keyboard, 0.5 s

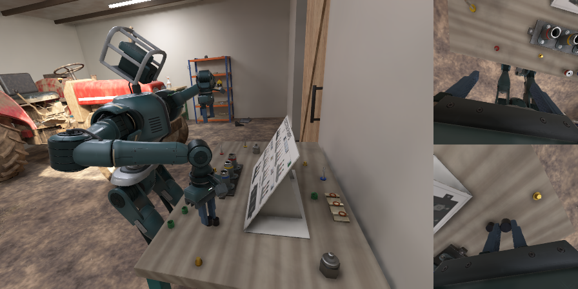R -62 420 506, 2 100 0, -64 1 -77, 23. L -65 260 1097, 0 100 0, -25 0 -97, 110. Base. Camera 495, -3 35 93, 100 9 0

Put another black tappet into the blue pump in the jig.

R> d21 r50 w97 x4
